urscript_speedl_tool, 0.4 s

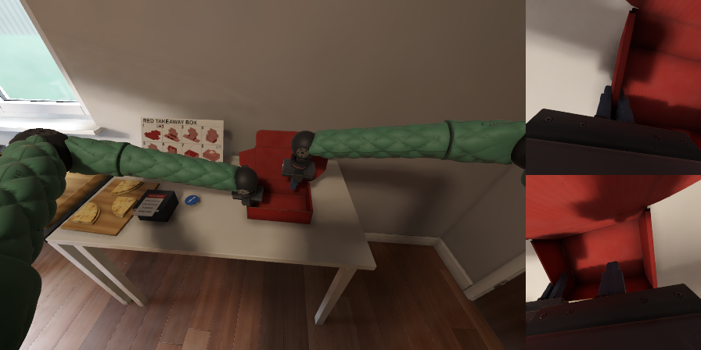R 120 513 576, -6 98 17, 99 8 -11, 0. L -54 590 566, 3 91 42, 99 3 -12, 9. Base. Head 5 38. Camera 639, 0 62 78, 100 0 0

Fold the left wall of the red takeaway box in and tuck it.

speedl(in_tool([0.072, -0.215, 0.030, 0.25, -0.23, 0.03]), a=5) # right
rq_move(255) # right
speedl(in_tool([0.000, -0.001, 0.000, 0.00, 0.00, 0.00]), a=5) # left
rq_move(240) # left
set_base([0.000, 0.000, 0.000])
set_head([0.00, 0.00])
